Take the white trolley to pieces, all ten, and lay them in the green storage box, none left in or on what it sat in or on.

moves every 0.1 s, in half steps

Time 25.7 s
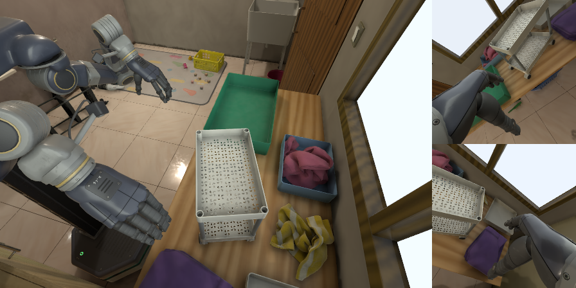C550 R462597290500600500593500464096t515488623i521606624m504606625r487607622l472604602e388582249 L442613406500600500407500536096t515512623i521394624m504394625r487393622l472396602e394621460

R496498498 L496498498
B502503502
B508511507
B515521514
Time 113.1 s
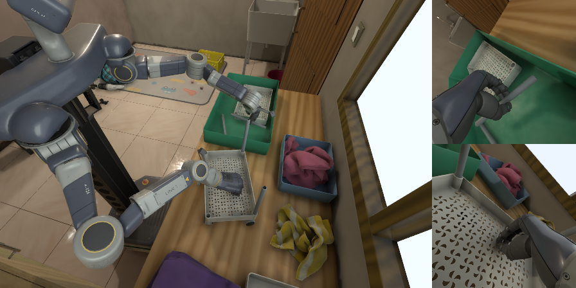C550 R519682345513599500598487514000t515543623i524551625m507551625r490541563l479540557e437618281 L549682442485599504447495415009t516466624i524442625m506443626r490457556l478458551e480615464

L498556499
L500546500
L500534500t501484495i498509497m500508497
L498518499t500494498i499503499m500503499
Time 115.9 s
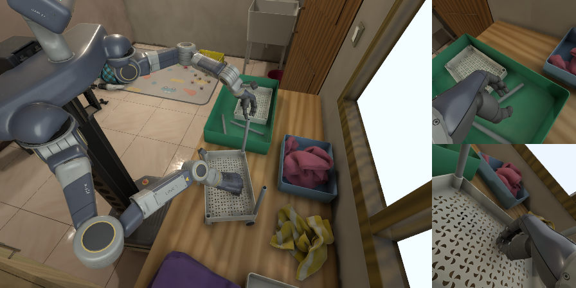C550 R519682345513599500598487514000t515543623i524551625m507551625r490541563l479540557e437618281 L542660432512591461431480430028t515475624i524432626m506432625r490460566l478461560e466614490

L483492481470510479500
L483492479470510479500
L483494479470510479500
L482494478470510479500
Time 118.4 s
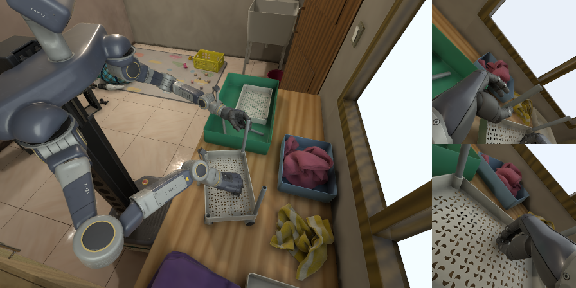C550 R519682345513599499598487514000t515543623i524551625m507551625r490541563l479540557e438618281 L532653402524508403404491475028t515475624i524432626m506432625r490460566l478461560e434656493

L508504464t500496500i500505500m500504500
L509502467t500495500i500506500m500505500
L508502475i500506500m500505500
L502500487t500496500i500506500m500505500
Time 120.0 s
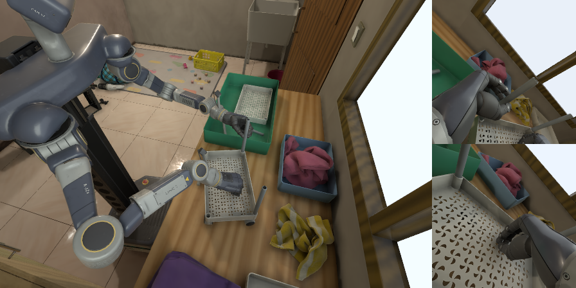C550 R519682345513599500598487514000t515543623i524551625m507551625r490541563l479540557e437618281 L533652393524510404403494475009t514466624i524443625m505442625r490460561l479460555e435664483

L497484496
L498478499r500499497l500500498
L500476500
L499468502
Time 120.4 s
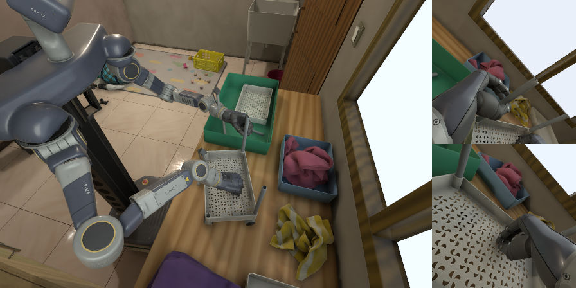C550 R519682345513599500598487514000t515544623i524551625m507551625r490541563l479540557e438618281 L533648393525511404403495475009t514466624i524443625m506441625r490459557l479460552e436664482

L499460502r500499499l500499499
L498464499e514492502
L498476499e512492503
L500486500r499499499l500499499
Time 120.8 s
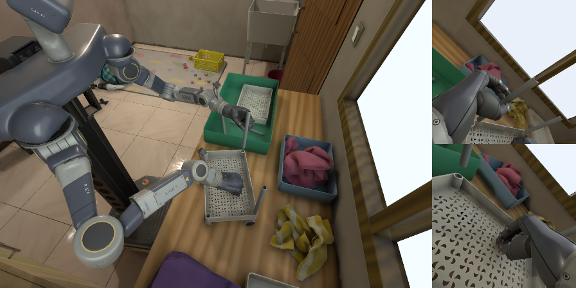C550 R519682345513599500598487514000t515544623i524551625m507551625r490541563l479540557e438618281 L533641393525511404403495475009t514466624i524443625m506441625r490458557l478459551e438663482

hold
hold
hold
R496504498 L501494507505498503500
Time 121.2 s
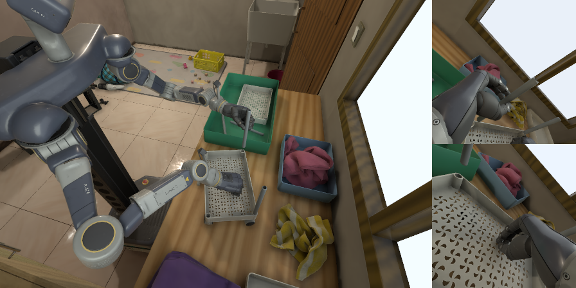C550 R519682345513599500598487514000t515544623i524551625m507551625r490541563l479540557e438618281 L533640393525511404403495475009t514466624i524443625m506441625r489457556l478458551e439662482

R496496498 L503486517512496508500
R498486499 L507478532518494513500
R497472501 L509472542525490518500
R495446496503502499500t500496501i500503501m500503500r500500501l500500501 L510478545527488522500
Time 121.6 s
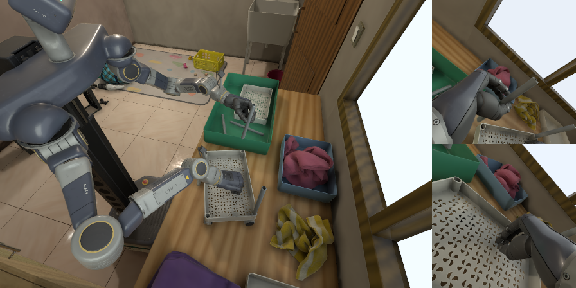C550 R519677345513599500598487514000t515542624i524551625m506550625r490541563l479540557e437616280 L535636401528529409406488467009t514466624i524443625m506441625r489457556l478458551e443657486

R494430488509502500500t500489501i501510501m500512500r500500502l500500502e484460483 L511490538527490522500e544440528
R492444474521504499500t500484501i500511500m500515501r500499503l500499502e464474474 L512498535530490521500e544436523
R492466461531508499500i500516500m500514500r500500502l500500502 L512500535530488521500e543436516
R491478454536508499500i499510500m500508500r500500502 L513500533530488521500
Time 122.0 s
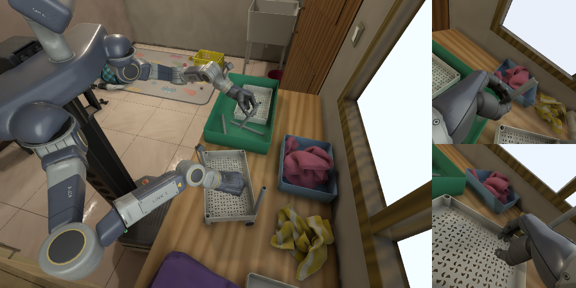C550 R517667339514598517599485507023t515527625i524565626m507566626r490540565l478539559e429611274 L539637410529553420412482456009t514466624i524443625m506441625r489457556l478458551e453644491

R489482453538508500500i499506500r500500501 L513502533529490523500
R488482455538510500500 L513502533529490523500
R490482455535510501500 L514502536530490521500
R490482455536508499500 L514502536530490521500
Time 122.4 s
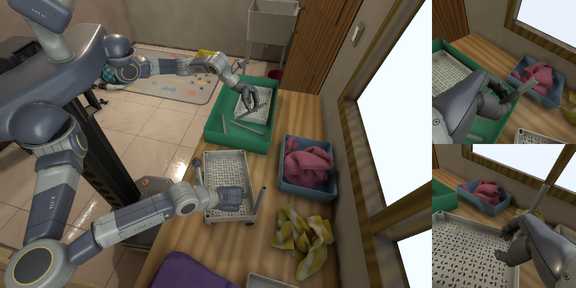C550 R516662329516589542599485496027t515526625i523568626m507568625r490540566l478539559e415615269 L542639418524574437419479445009t514466624i524443625m506441625r489457556l478458551e461630491

R490482455536508499500 L515502534529488523500
R489482457536508499500 L516502532530488521500e534442481
R491482458536510499500 L516502532528490520500e530444479
R496484458536510499500 L515504534527490522500
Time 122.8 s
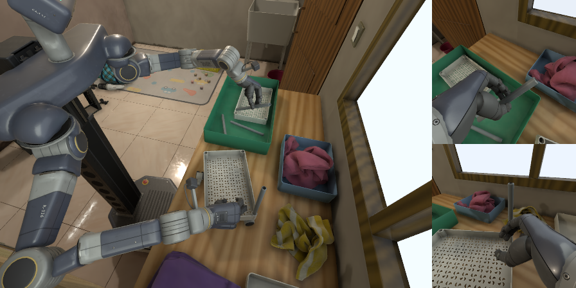C550 R514658320521575563598486484027t515526625i523568626m507568625r490540566l478539559e403626269 L546640426515589457428480434009t514466624i524443625m506441625r489457556l478458551e468618487

R499486460536508499500 L513506533529488523500
R511488463536508499500 L514510531530488521500
R521490466535508501500 L513520528530490521500
R531492468535508501500e522534519 L510538520530490521500
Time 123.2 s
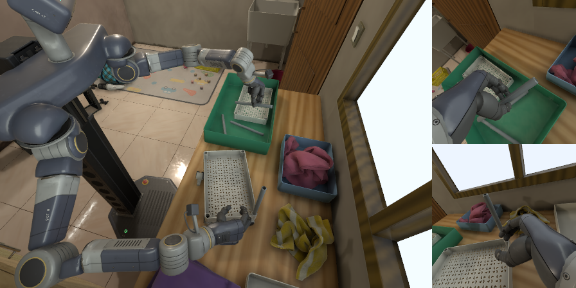C550 R518655312525555580596492475027t515526625i523568626m507568625r490540566l478539559e401638273 L548644433502598479437484424009t514466624i524443625m506441625r489457556l478458551e475610478

R537492469536508499500e530530521 L509556513530488521500
R539492470536510499500 L506576507530488521500
R538494472536510499500 L502590501528490520500
R536494480534508498500 L501596498523492517500
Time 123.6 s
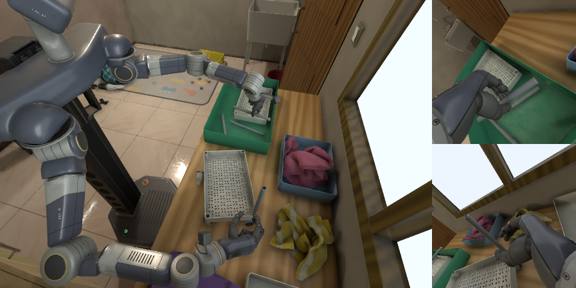C550 R527653306532531590594499467027t515526625i523568626m507568625r490540566l478540559e407644278 L549662434486599500445492417009t514466624i524443625m506441625r489457556l478458551e480612464

R536496490531508499500 L498594499518492513500e514532434
R526500510522506500500 L497588501512496508500e504532453
R517502526513504500500 L497578501e501536470
R508500521 L497570501e500532478
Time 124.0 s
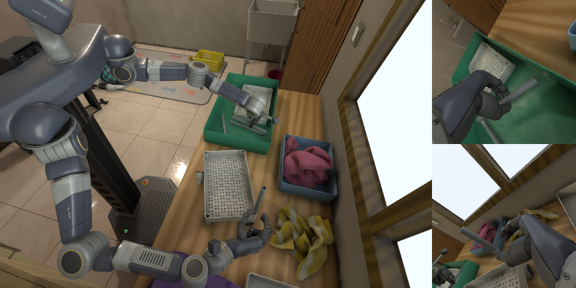C550 R533653308535517592593504464027t515526625i523568626m507568625r490540566l478540559e413649282 L549681434481598507448496415009t514466624i524443625m506441625r489457556l478458551e481619454

R500498509502502501500 L498560504
L497548501
L497536501t503484495i498509497m500508497
L497520501t501494499i499503499m500503499
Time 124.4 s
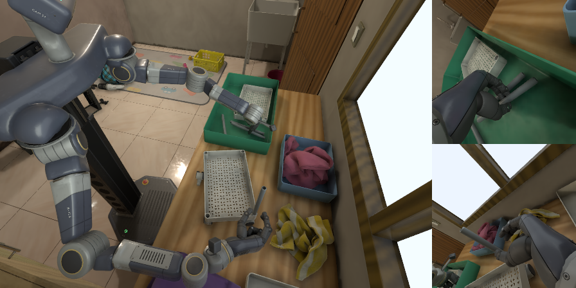C550 R533652308535516592593505463027t515526625i523568626m507568625r490540566l478540559e413649282 L549691435481598507448496415009t515467624i524443626m506443625r489457556l478458551e480624452

Lt500501500i500499500m500499500
L497506501500500500500t499501500i500498500m500496501
Lt499502499i500496500m500495501
Lt499503499i500495500m500493501
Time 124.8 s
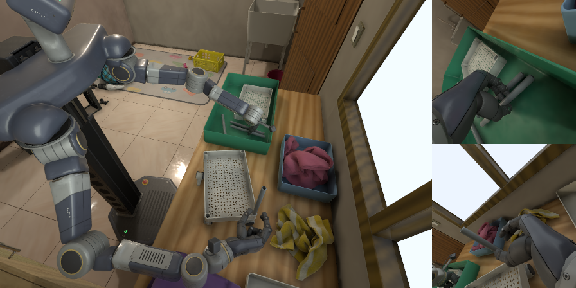C550 R533653308535516592593505463027t515526625i523568626m507568625r490540566l478540559e413649282 L549691434482598508448497415014t515470624i523441625m505442624r489457556l478458551e480625451

L498504504t500503499i500492500m500491501r500500503l500501504
Li500492500m501491502r500501504l500501503
Lt500500501i501492500m501491502r501502507l501502506
R500498504 L497504505m502492502r500501504l501501503
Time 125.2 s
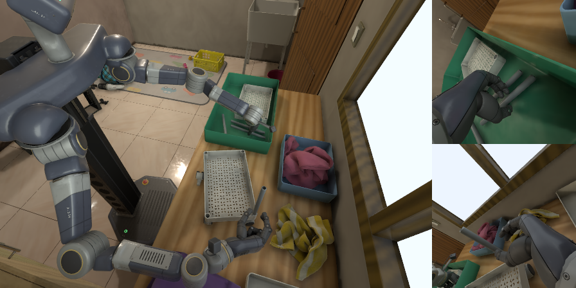C550 R533653308535516592593505463027t515526625i523568626m507568625r490540566l478540559e413649282 L550691434482598508448497415024t515473624i524433625m506435625r490459561l478460555e480625451

R499498506 Li500498501m501494502r500500504
Li500501501m501495502r500500502l500500502
Li500503501r500500502
Li500503500r500500502
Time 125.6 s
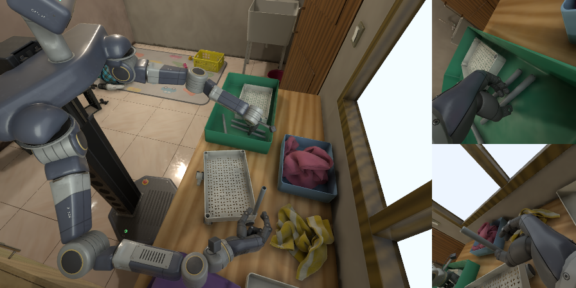C550 R533653308535516592593505463027t515526625i523568626m507568625r490540566l478540559e413649282 L549691434482598508448497415024t515472625i524433626m507433625r490459564l478461558e480625451

Lm500497501r500500502l501500502
Lm500498501
Lr500501501
Lm500499501
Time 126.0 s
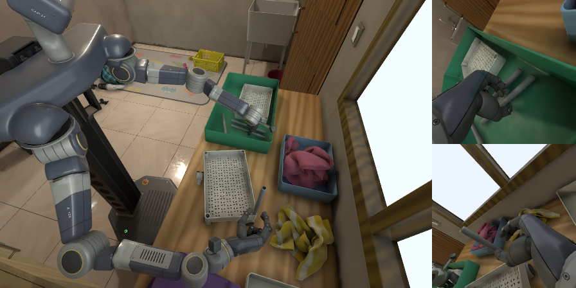C550 R533653308535516592593505463027t515526625i523568626m507568625r490540566l478540559e413649282 L550691434482598508448497415023t515472625i524435626m506433625r490460566l479461559e480625451

hold
L496500503m500500501
L496484503
L496462503
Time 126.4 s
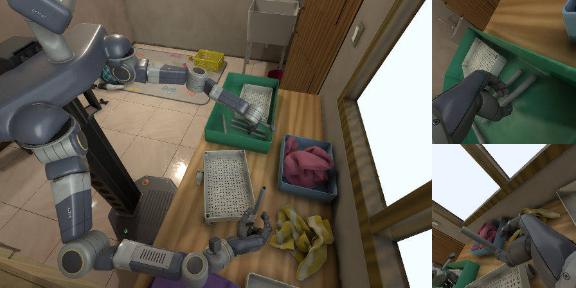C550 R533653308535516592593505463027t515526625i523568626m507568625r490540566l478540559e413649282 L550689435482598507448497415023t515472625i524435626m506432626r490460566l479461560e480624452

L496428503m500502499
L496402500t500493500i500506500m500508499
L493394488498504499500e506450512
L488404470498512499500t500493500i500506500e506450505
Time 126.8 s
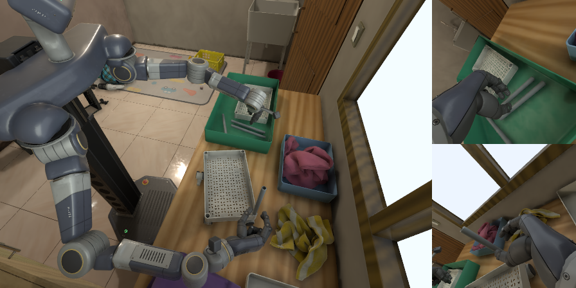C550 R533652309535516592593505463027t515526625i523568626m507568625r490540566l478540559e413649282 L549668432483598507446496416012t515466625i524440626m506439626r490460566l479461560e481616456

L479436446497522496500t500494499i500507499m500506499
L472468420496532494500t500494500i500507500m500506500
L470486410496536494500t500495500i500506500
L470496410496538494500t500495500i500505500m500505500e502500486
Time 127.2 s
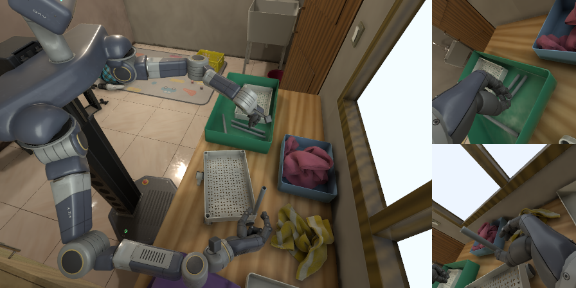C550 R533653308535516592593505463027t515526625i523568626m507568625r490540566l478540559e413649282 L543662415489599508427497432000t515460625i524447626m506445626r490460566l479461560e481612456

L470498410494538493500t500496499i499503499m500502499e503498484
L469496412494536493500t501496499i499502499m500502499r500500498l500500499
L469496412494536493500i499502499l500500498
L470498410494536493500r500500497
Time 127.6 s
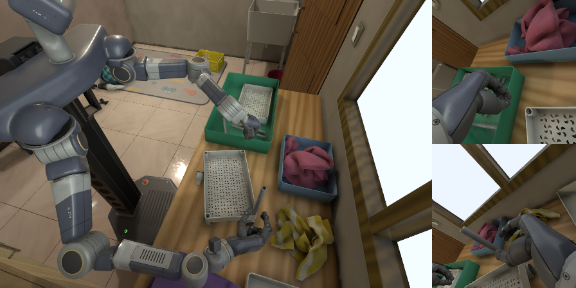C550 R533653308535516592593505463027t515526625i523568626m507568625r490540566l478540559e413649282 L537661395496600507411500455000t515458624i523448625m507447625r490460565l479461558e482613452

L469498412496536494500r500499498l500500498e502502468
L469498412496538494500t500497499e502498468
L469498412494538493500e501500470
L471496413494536493500e500504467
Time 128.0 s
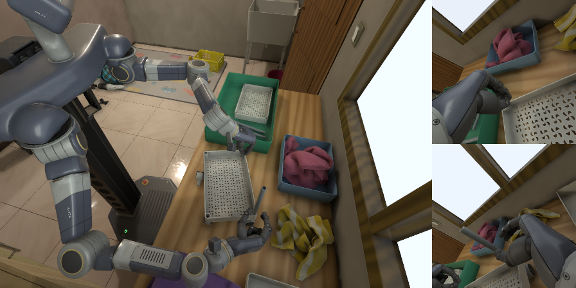C550 R533653308535516592593505463027t515526625i523568626m507568625r490540566l478540559e413649282 L530661374503600504402504483000t515458624i523448625m507447625r490459563l478461557e482613445

L471494413494536493500e500500462
L469496412494536493500e498500466
L471498411494536493500r500500499e497502459
L475504408494536493500e495510455
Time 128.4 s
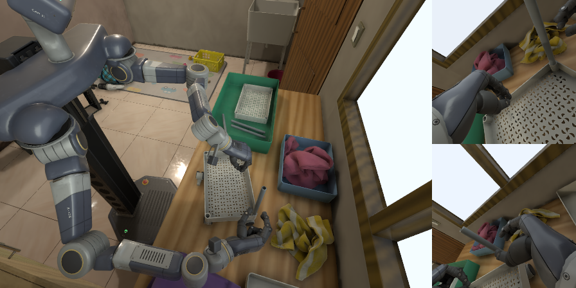C550 R533653308535516592593505463027t515526625i523568626m507568625r490540566l478540559e413649282 L524660354509600499401509510000t515458624i523448625m507447625r490459562l478461557e482613437

L486516405494532493500e491514445
L497528403496526494500e485516433
L508542409497518496500e479518423
L516550424497510496500e473522425
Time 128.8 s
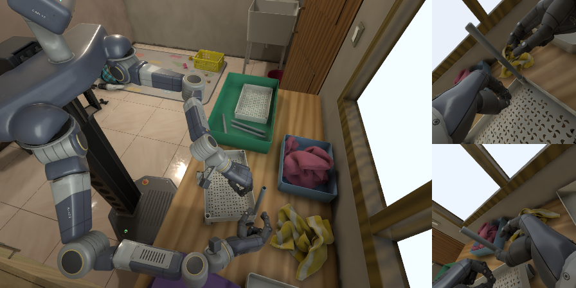C550 R533653308535516592593505463027t515526625i523568626m507568625r490540566l478540559e413649282 L525668332511599496405512527000t515458624i523448625m507447625r490459562l478461557e479616422

L513546455497506496500e479522450
L505536485
L502518501
hold
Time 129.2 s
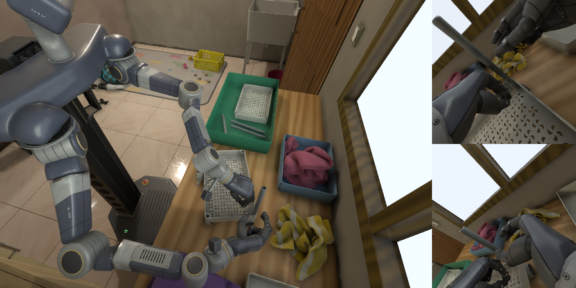C550 R533653309535516592593505463027t515526625i523568626m507568625r490540566l478540559e413649282 L526675328512599495405513529000t515458624i523448625m507447625r490459562l478461557e475620416

hold
hold
hold
hold
hold
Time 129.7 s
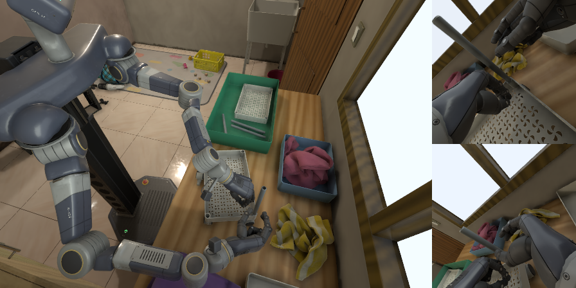C550 R533653308535516592593505463027t515526625i523568626m507568625r490540566l478540559e413649282 L526675328512599494405513529000t515458624i523448625m507447625r490459562l478461557e475620416

L496498505
hold
L498498504
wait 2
L497506501
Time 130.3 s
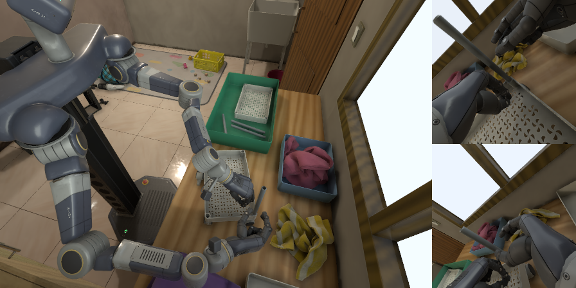C550 R533653308535516592593505463027t515526625i523568626m507568625r490540566l478540559e413649282 L526675328512599494405513529000t515458624i523448625m507447625r490459562l478461557e476620416

L497516501
L496524503
L496522503
R500500509 L499518502
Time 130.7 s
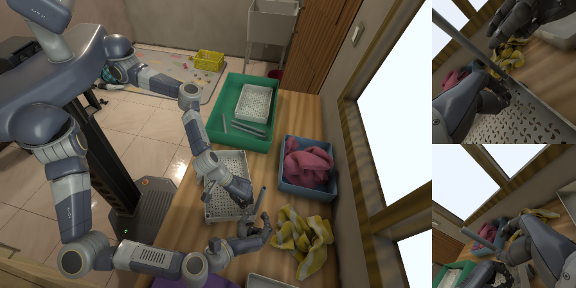C550 R533653308535516592593505463027t515526625i523568626m507568625r490540566l478540559e413649282 L526679328512599494405513529000t515458624i523448625m507447625r490459562l478461557e475622416

R502502519 L499514502
R507504528 L498512504
R508506535 L496512503
R509506533e513502506 L498514504
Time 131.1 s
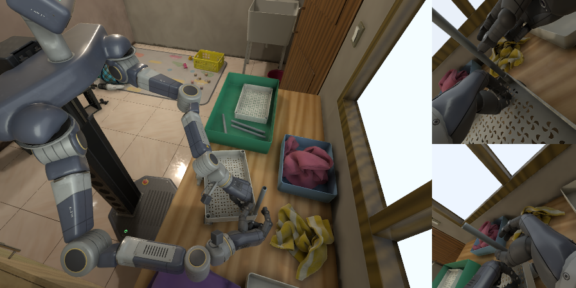C550 R534654314535516592593504463027t515526625i523568626m507568625r490540566l478540559e414650284 L526681328513599494405514529000t514456624i523448625m507447625r490459562l478461557e474623415

R509504527e512500503 L498518504
R507502517e510500502 Lt501499500
Re505502503
R499500502
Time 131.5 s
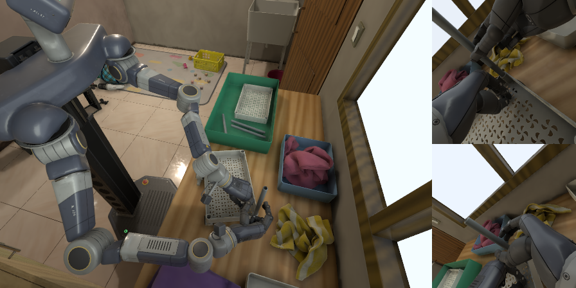C550 R536654317535516592593504464027t515526625i523568626m507568625r490540566l478540559e416650284 L526681328513599494405514529000t514455623i524448626m507446625r490459562l478461557e474623415

hold
hold
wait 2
R501500498
hold
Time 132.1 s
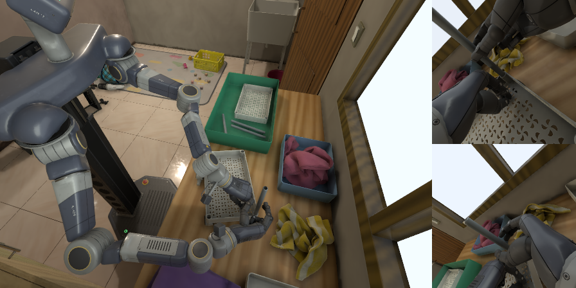C550 R536655317535516592593505463027t515526625i523568626m507568625r490540566l478540559e415650284 L526681328513599494405514529000t514455623i524448626m507446625r490459562l478461557e474623415

Lt501501500
hold
hold
R504502506502498501500t500507500i500494500m500495500
R507502508504498502500
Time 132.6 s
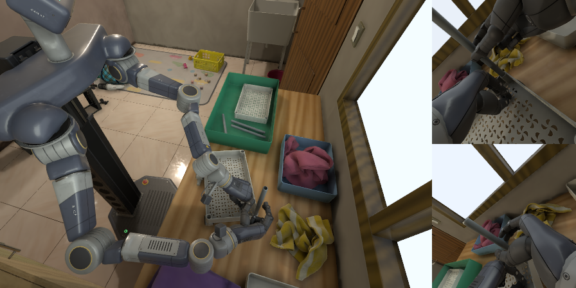C550 R536655318535516593593505464022t515529625i524566626m507566626r490540566l478540559e416650285 L526681328513599494405514529000t514455623i524448626m507446625r490459562l478461557e474624415

R506500507504500502500i500494500m500495500
Rt500505500i500494500m500494500
R498498499t499505500i500494500m500495500
R498496499t499505500i500494500m500499500
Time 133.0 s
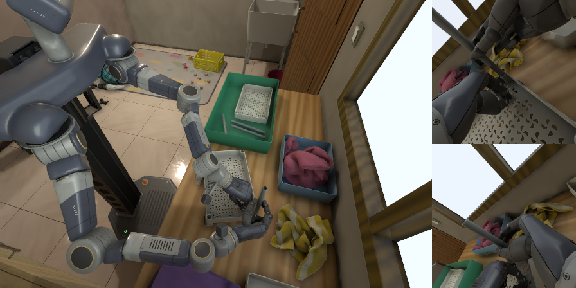C550 R537655318535515593593506464012t515533625i524559626m507561626r490540566l478540559e417650285 L526681328513599494405514529000t514455623i524448626m507446625r490459562l478461557e474624415

Rt500503499i500498499m500498499
Rt502515494i499493497m499492496r500500498l501500499
Rt504527488i497487494m499486493r500500497l501500497
Rt505534484i497483493m499483492
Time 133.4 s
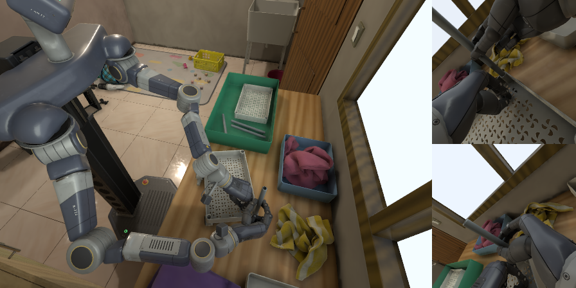C550 R537654318535515593593506464009t514535624i523558625m507560625r490540564l479540558e417650285 L526681328513599494405514529000t515455623i524448626m507446625r490459562l478461557e474624415

Rr500500497
Rr500500497l500500498
R500498500l501500498
Rt505533484r500500497l501501498
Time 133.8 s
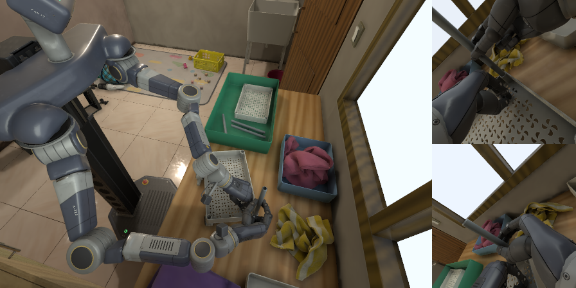C550 R537655318535515593593506464008t515535624i525557625m508559625r490540561l479540555e417650285 L526681328513599494405514529000t515455623i524448626m507446625r490459562l478461557e474624415

Rr500500497l500501498
hold
Rr500501497l500500498
L497518505
R499496502t506533484m497484492l500501498
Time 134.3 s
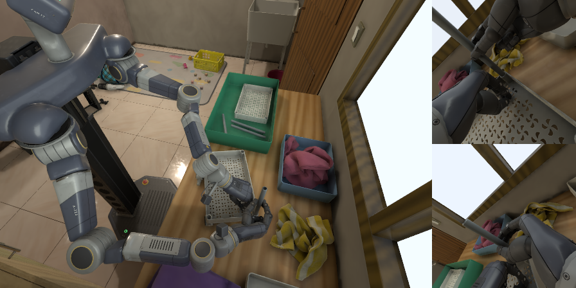C550 R537655318535515593593506464008t515535624i525557625m508559625r490541557l479540552e417650285 L526681328513599494405514529000t515455623i524448626m507446625r490459562l478461557e474624415

R499494502 L497520505
R499490502r499501499 L497522505
R499484502 L497524505
R499480502
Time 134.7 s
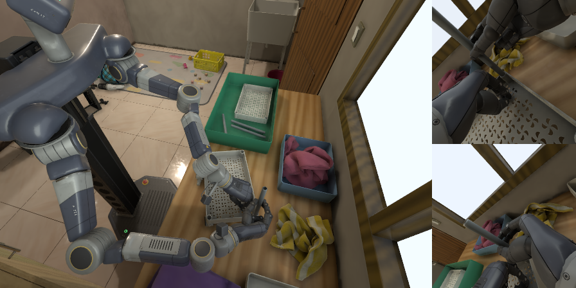C550 R537653318535515593593506464008t514536624i525557625m506560625r490542556l478542551e417650284 L526681327513599493405514529000t515454623i524447626m507446625r490459562l478461557e474624415

R499478502e502486490 Lt501501501
R499472502501500498500t510532485i495483493r500501499e502484487
R500474496t504521489i497488495 L496520509t500501501
R500470496 L497518507
